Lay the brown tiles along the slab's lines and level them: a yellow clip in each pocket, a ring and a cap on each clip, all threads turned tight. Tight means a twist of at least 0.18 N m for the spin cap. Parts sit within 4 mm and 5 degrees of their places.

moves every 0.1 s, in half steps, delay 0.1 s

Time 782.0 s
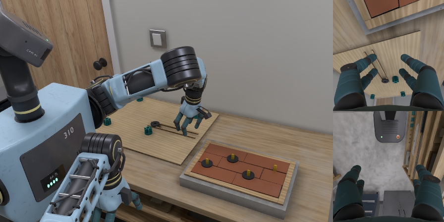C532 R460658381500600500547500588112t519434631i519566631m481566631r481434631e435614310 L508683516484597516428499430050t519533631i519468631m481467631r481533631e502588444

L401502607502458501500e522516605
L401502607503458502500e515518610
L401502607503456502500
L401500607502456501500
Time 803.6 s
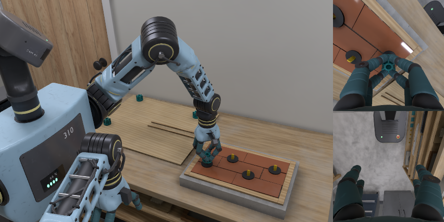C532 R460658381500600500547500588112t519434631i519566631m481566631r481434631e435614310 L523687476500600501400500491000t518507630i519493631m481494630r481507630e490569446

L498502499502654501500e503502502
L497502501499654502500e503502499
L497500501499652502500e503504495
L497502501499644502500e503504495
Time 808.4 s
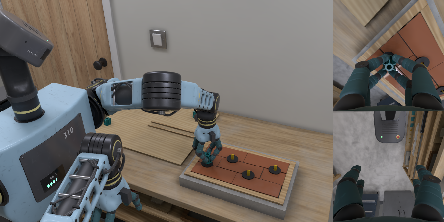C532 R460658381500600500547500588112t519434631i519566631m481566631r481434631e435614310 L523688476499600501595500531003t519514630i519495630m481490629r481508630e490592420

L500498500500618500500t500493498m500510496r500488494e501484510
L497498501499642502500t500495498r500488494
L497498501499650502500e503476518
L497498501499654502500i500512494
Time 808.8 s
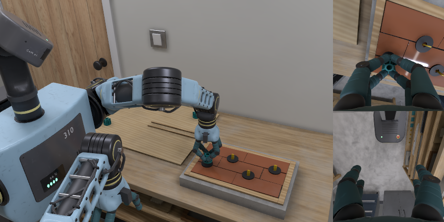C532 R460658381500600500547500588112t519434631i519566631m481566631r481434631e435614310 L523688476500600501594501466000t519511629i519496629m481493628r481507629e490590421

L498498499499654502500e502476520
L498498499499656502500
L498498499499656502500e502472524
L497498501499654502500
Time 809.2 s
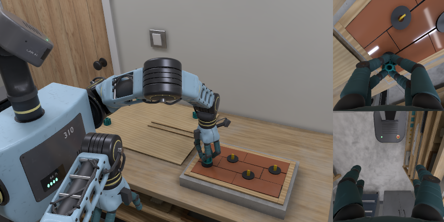C532 R460658381500600500547500588112t519434631i519566631m481566631r481434631e435614310 L523688476499600501543501410000t519511629i519496629m481493629r481507629e491586424

L496498500499654502500e502470529
L496498500499654502500
L496498500499656502500e501468538
L496498500499654502500
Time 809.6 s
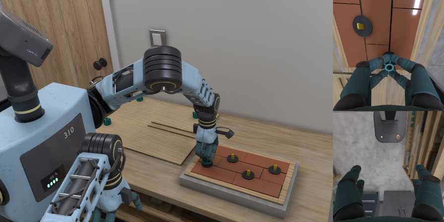C532 R460658381500600500547500588112t519434631i519566631m481566631r481434631e435614310 L523688476500600501447501415000t519511629i519497629m481493629r481507629e491581429

L496498500499654502500e501466547
L496498500499654502500
L497498501499654502500e499466553
L497498501501654503500
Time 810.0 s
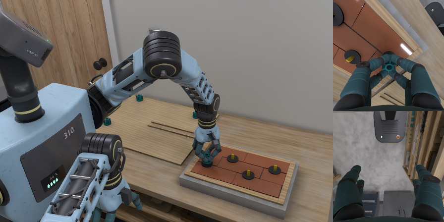C532 R460658381500600500547500588112t519434631i519566631m481566631r481434631e435614310 L523688476500600501403500478000t519511629i519497629m481493629r481507629e491575437

L497498501502654501500e498470559
L497498501500654500500e498478547
L498498499499654502500e500486532
L497498501499644502500e502496513
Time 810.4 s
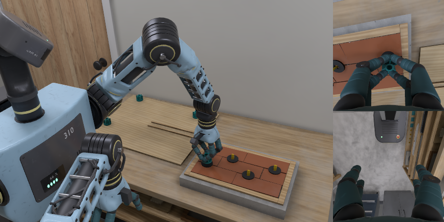C532 R460658381500600500547500588112t519434631i519566631m481566631r481434631e435614310 L523688476500600501429499570000t519511629i519497629m481493629r481507629e491570446

L498498499501632503500t500496499i500509495m500508496r500490495e502500504
L497498501502606501500t500499500i500504499m500503499r500496499
L497498501500580500500t500501500i500499500m500499500r500501500
L497498501500554500500t500503500i500497500m500497500r500503500
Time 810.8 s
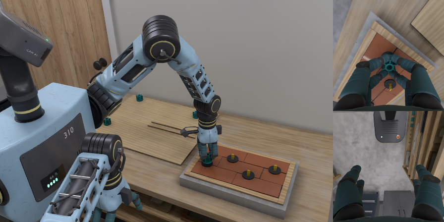C532 R460658381500600500547500588112t519434631i519566631m481566631r481434631e435614310 L523688476500600501494499600000t519511629i519496630m481492629r481507630e491569449

L497498501500532500500t500505500i500495500m500495500r500505500
L497498501500508500500t500507501i500487500m500491501r500510500
L497498501500484500500i500485500m500491502r500510501
L498498499500446500500t500503502
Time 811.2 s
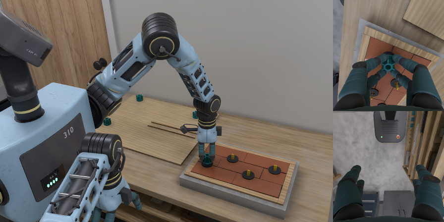C532 R460658381500600500547500588112t519434631i519566631m481566631r481434631e435614310 L523688476500600501511499599014t519517629i519487630m481486629r481514630e490568451

L498498499501414498500t500502501i500495501m500496501
L498498499501382498500t500501501
L497498498501362498500
L497498498499352497500i500501500m500499500
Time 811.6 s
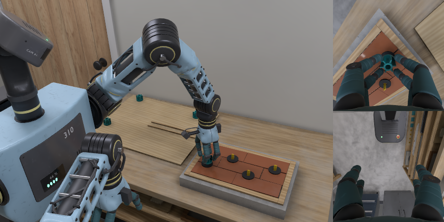C532 R460658381500600500547500588112t519434631i519566631m481566631r481434631e435614310 L523688476499600501462499592024t519519631i519479631m481481631r481519631e491570445

L498498499499348497500e501536443
L497498501499346497500
L497498501501346498500e501536454
L497498501501346498500
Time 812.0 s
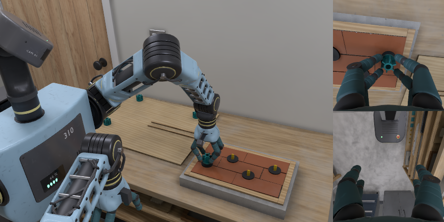C532 R460658381500600500547500588112t519434631i519566631m481566631r481434631e435614310 L523688476500600501404499529024t519520631i519480631m481480631r481519631e491576435

L498498499501346498500
L498500499501346498500e499532465
L498500499499346497500
L497500501500346496500
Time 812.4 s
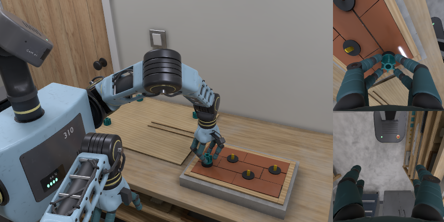C532 R460658381500600500547500588112t519434631i519566631m481566631r481434631e435614310 L523688476499600501417500444024t519520631i519480631m481480631r481519631e491582428

L497498501501346498500e498526476
L497498501501346498500
L498498499501346498500
L497498501501346498500e498522480
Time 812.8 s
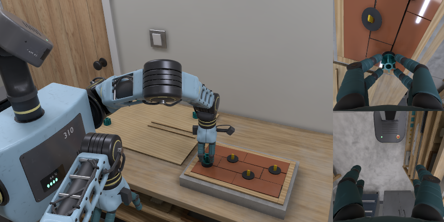C532 R460658381500600500547500588112t519434631i519566631m481566631r481434631e435614310 L523688476499600501492501400024t519520631i519480631m481480631r481519631e491587424

L497500501501346498500
L497500501501346498500e498516487
L497500501501346498500
L498498499499346497500e498516487
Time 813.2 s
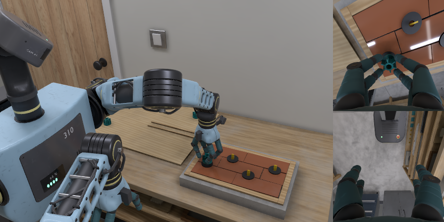C532 R460658381500600500547500588112t519434631i519566631m481566631r481434631e435614310 L523688476499600501573501431024t519520631i519480631m481480631r481519631e491591421

L498498499501348498500e499514490
L498498499501366498500e501494503
L497500501501390498500t500495500i500504500m500504500r500496500e500488507
L497500501501424498500
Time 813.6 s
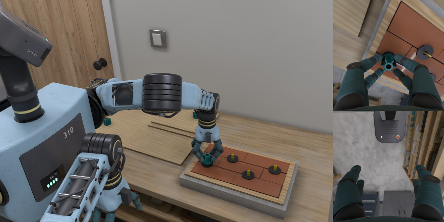C532 R460658381500600500547500588112t519434631i519566631m481566631r481434631e435614310 L523688476499600501600500508024t519520631i519480631m481480631r481519631e490592420

L497498501501450498500t500495500i500505500
L497498501500474500500t500495500i500505500m500504500r500496500
Lt500495500m500504500r500496500
Lt500495500i500505500m500504500
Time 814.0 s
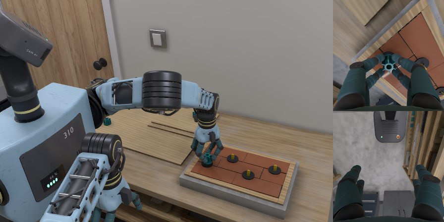C532 R460658381500600500547500588112t519434631i519566631m481566631r481434631e435614310 L523688476500600501593500537012t519513631i519485631m481484631r481515631e490591420

Lt500495500i500505500m500504500r500496500
Lt500495500m500505500r500496501
Lt500495500i500505500m500505500
Lt500496500i500505500m500505500r500496500
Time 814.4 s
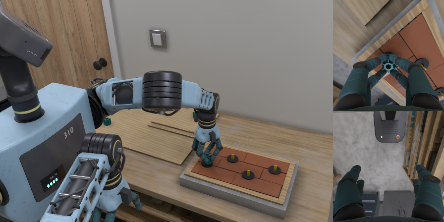C532 R460658381500600500547500588112t519434631i519566631m481566631r481434631e435614310 L523688476500600501593500537002t519508631i519490631m481489631r481511631e491591420

Lt500500499i500499500m500505500r500495500
L498500499500516500500t500500499i500499500m500505500r500494500
L498500499500540500500t500495498i500506497m500503498r500496498
L498500499500578500500t500491497i500513495m500509495r500490495e500490507
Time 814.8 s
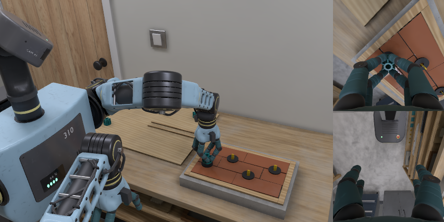C532 R460658381500600500547500588112t519434631i519566631m481566631r481434631e435614310 L523688476500600501594500533002t519507631i519489632m481492632r481508632e491591420

L497500501500614500500t500491496i500514494m500511494r500488493
L496500500499638502500r500488494e503480515
L496500500499650502500t500491496i500515493m500512494r500487493
L497498501499654502500i500517492m500513493r500485492e503476518
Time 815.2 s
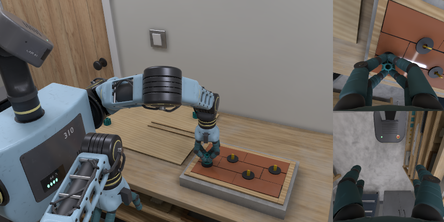C532 R460658381500600500547500588112t519434631i519566631m481566631r481434631e435614310 L523688476500600501595501470000t519505630i519491631m481493630r481508631e491589422

L497498501499654502500t500490495i500518491m500514493r500484492
L497500501499654502500e503474523
L497500501499654502500
L497500501499654502500e502470529
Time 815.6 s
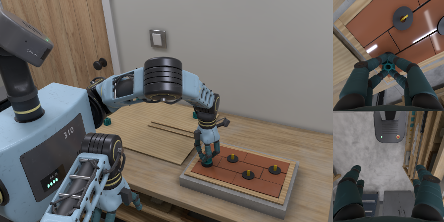C532 R460658381500600500547500588112t519434631i519566631m481566631r481434631e435614310 L523688476500600501547501412000t519504630i519491631m481494630r481508631e491586425

L497498501499654502500
L497498501499654502500e502468533
L497498501499654502500
L497498501499654502500e501466542
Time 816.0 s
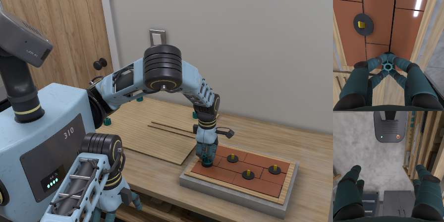C532 R460658381500600500547500588112t519434631i519566631m481566631r481434631e435614310 L523688476500600501451501413000t519504630i519491631m481494630r481508631e491581430

L497500501502654501500
L497500501502654501500e500466551
L496500502501654503500
L497498501501654503500
